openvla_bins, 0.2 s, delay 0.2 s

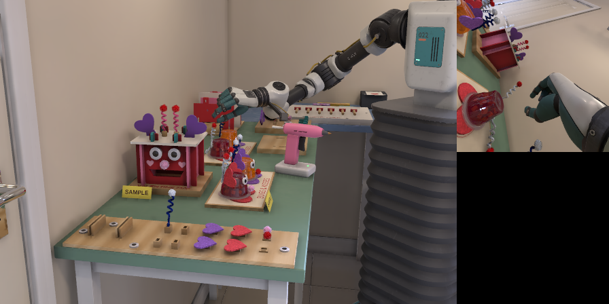R -32 -111 1543, -82 56 10, -36 -38 -85, 11, tips 15 28 125, 15 66 126, 6 43 74, -10 40 66, -21 39 60. Base. Camera 434, 0 -96 -27

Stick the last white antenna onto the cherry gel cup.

122 132 133 108 168 112 31 128 128 128 128 128 128 128 128 128 128 128 128 128 128 128 128 128 128
